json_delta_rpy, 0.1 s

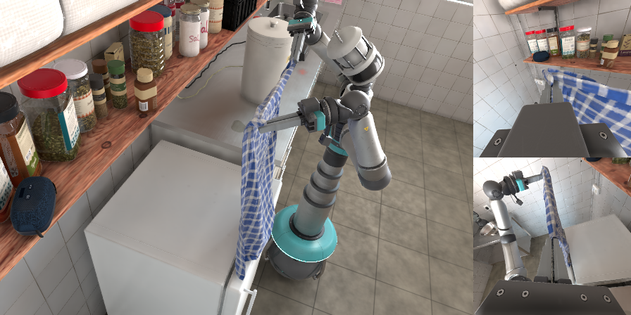R 252 234 1413, -12 84 -53, 91 -13 -40, 2. L 234 623 1413, 81 52 -25, 52 -85 -8, 3. Camera 116 1299 1926, 18 -72 -67, -93 -35 12

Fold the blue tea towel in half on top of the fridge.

{"right": {"position": {"x": 22.1, "y": -0.8, "z": -10.7}, "rotation": {"roll": 0.3, "pitch": 0.1, "yaw": -1.0}, "grip": 0.00}, "left": {"position": {"x": 21.7, "y": 1.1, "z": -10.2}, "rotation": {"roll": 0.3, "pitch": 0.4, "yaw": -0.2}, "grip": 0.00}}
